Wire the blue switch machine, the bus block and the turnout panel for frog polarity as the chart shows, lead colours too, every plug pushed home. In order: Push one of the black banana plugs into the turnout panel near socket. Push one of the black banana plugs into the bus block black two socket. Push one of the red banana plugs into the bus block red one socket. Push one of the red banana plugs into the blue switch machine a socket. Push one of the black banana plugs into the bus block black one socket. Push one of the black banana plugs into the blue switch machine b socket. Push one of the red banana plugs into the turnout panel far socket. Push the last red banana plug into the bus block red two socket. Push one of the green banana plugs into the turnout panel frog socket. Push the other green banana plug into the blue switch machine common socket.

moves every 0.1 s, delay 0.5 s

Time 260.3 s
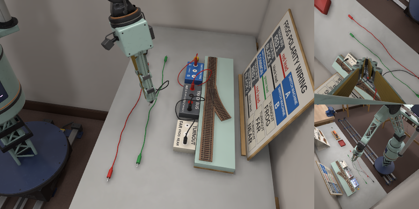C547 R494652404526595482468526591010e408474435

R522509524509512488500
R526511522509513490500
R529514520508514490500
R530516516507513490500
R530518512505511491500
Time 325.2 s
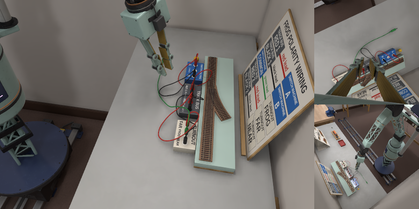C547 R506651436528596504568478570024e411475444

R501507531517512508500
R501507529517512507500
R501509528517511507500
R501510528517511508500
R501512527517511508500
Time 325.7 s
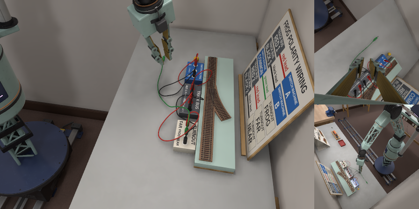C547 R506653454520595523584471546024e416479445

R501513526517512508500
R500514524517512508500
R501515523517511509500
R501516521517511509500
R501517518515510508500
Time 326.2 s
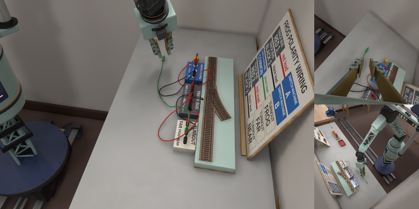C547 R506657469514589544595476519024e424486442

R501516514513509507500
R501515511511508506500
R501514507509506504500
R500511505506503502500
R500510503503501501500
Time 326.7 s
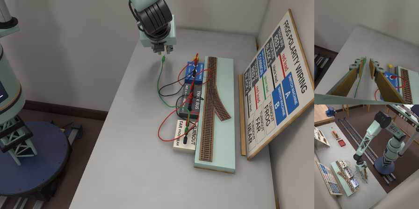C547 R506665480512577563599490494024e435498438

R500507502
hold
R500501500
hold
hold
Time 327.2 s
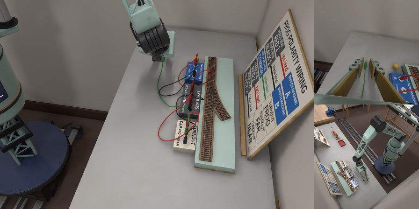C547 R507672485512568572599500484024e442508434

R500507500500500501494
R499513500
R500515500
R500510500
R500505500
R500503500499500500500
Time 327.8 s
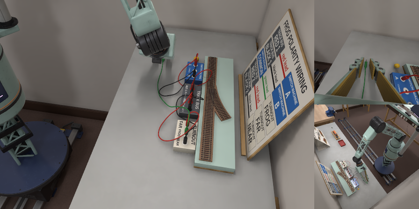C547 R507673485512568572599500484024e444510434

R499502500
hold
hold
R500502500500500500491
R500502500500500500491
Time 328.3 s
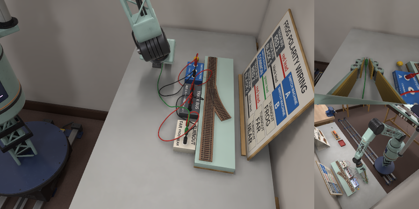C547 R506678485512568573599500484018e446514433

R500502500500500500491
R500502500499500500491
R500502500499500500494
R500502500499500500494
R500502500500500501495
hold
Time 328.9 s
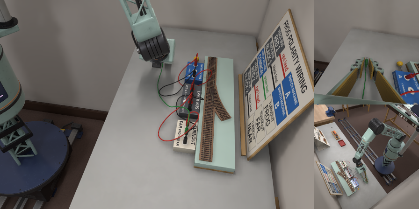C547 R506678485512568572599500484017e446514434

hold
hold
hold
R500496500
R500490500499500499500
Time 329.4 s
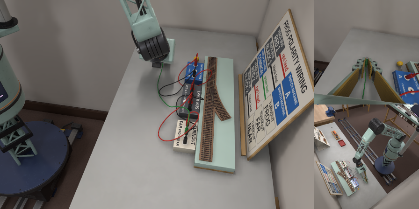C547 R506678485512568572599500484010e446514434

R500482500497498497500
R500478500494495494500
R500477499490492492500
R501478498488490491500
R501481497487489490500
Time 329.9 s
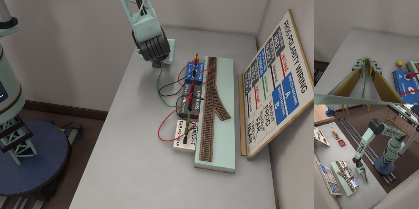C547 R506678485511568572599501484010e446514434

R502484497486489490500
R502485497486489490500
R503486497486489490500
R502488495486488490500
R502489496486488490500
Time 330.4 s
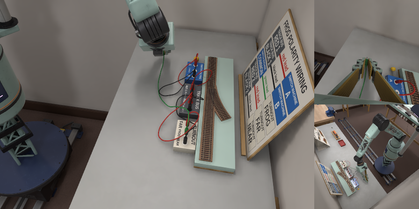C547 R507668484513575565599488494010e438502439

R503490495486489491500
R503490495486489491500
R503492495486488491500
R503492494486488491500
R504494494486488491500
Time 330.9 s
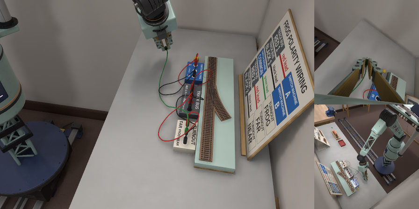C547 R508660482516585550594471519010e429490447

R504494494486488491500
R504495494486488491500
R505496493486488491500
R505497493486489491500
R505498493486490490500
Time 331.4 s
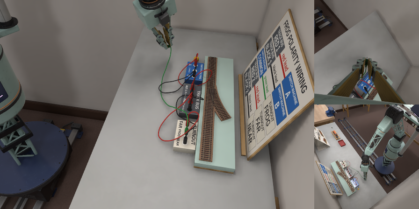C547 R509655480523592533581463546010e421482455

R507499492485493489500
R507502491484496488500
R509503491484497487500
R509506490484496487500
R510509488484493489500
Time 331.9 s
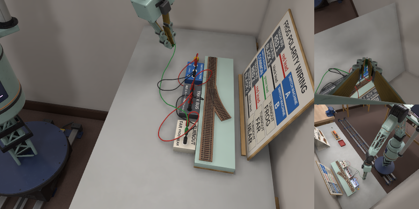C547 R512653476532593517562465570010e416478461

R512510489485491490500
R515512489485489492500
R518513489486488493500
R520516490487489494500
R521517491489490494500
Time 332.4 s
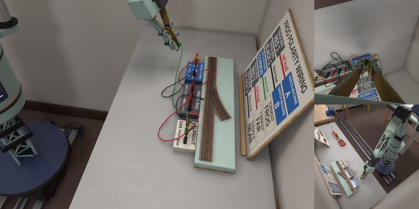C547 R517653472550587498547475584010e415477468

R520517493492492495500
R518516494494495496500
R513512496
R508509497
R504505498
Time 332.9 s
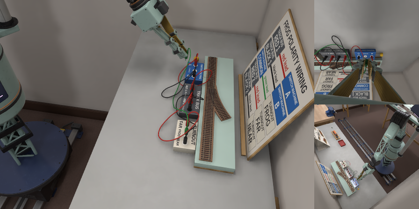C547 R525659466562578489527492596010e424485471

R501503499
hold
hold
hold
R500502500
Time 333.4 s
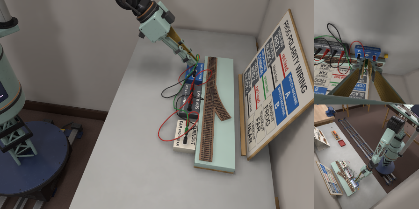C547 R533665464567573487519500598010e432494470

R499504499499500500500
R499506499
R500507500
R500507500
R500508500
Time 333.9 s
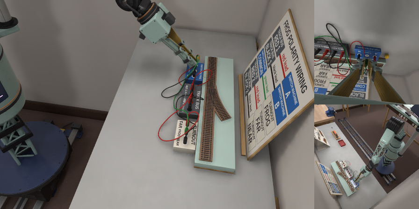C547 R533666464567573487519500598010e433494470

R500510500
R500512500
R499511500
R499511500
R500506500
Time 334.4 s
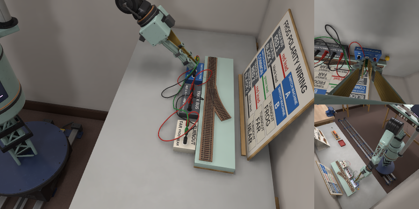C547 R533669463567573487519501598010e435497471

R500500500
hold
R499500500
hold
hold
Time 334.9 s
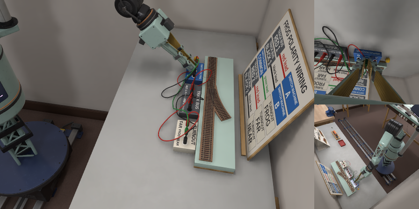C547 R533671463568572487519501598010e437499471

R500500500500500501513
hold
hold
hold
R499500499
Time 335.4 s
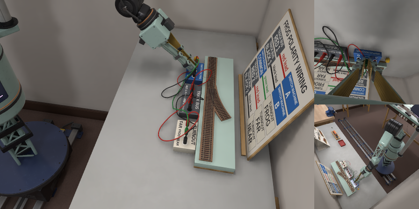C547 R533671463568572487518500598010e437499471

R496494500
R492487501
R486477503
R481470504
R477463505
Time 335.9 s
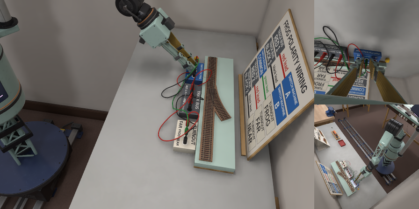C547 R533671464567573487518501598023e436498471

R475459505500500501516
R474457505
R475459504500500501526
R479466504
R483473503
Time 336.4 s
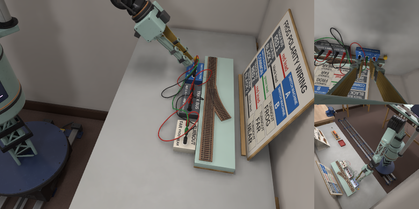C547 R528663464568573487518500598024e429491471

R488482502
R493489501500501500500
R498495501
hold
hold
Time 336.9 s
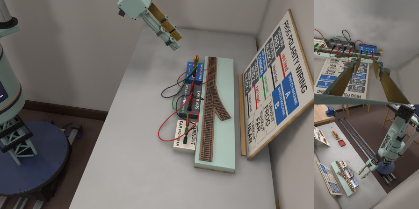C547 R515642467568573488518500598050e410473471

hold
hold
hold
hold
hold
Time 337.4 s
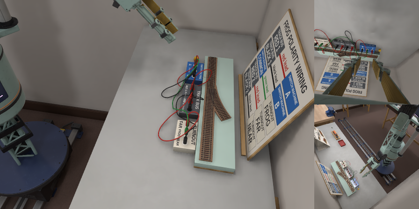C547 R511637468567573487519500598050e403469472

hold
hold
hold
hold
hold
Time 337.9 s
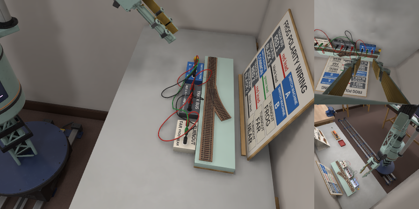C547 R511637468567573487519500598050e403469472

hold
hold
hold
hold
hold
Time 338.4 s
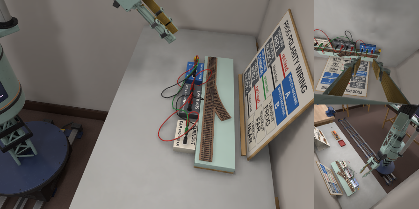C547 R511637468567573487519500598050e403469472

done
